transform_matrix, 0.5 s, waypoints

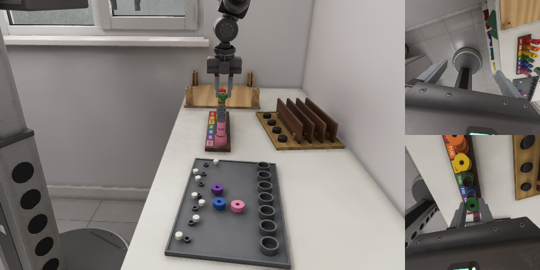R 413 -446 159, 0 0 -100, 48 -88 0, 29. L 457 10 418, 0 0 -100, 0 -100 0, 110. Camera -478 -911 473, 77 47 -42, 52 -85 0
right matrix: 0.875 0.484 -0.002 0.413 0.484 -0.875 0.003 -0.446 0.000 -0.003 -1.000 0.159; gripper: 0.029
left matrix: 1.000 0.000 0.000 0.457 0.000 -1.000 0.001 0.010 0.000 -0.001 -1.000 0.418; gripper: 0.110

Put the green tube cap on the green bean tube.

right matrix: 0.882 0.471 -0.002 0.445 0.471 -0.882 0.004 -0.424 0.000 -0.004 -1.000 0.141; gripper: 0.000
left matrix: 1.000 0.000 0.000 0.457 0.000 -1.000 0.000 0.010 0.000 0.000 -1.000 0.418
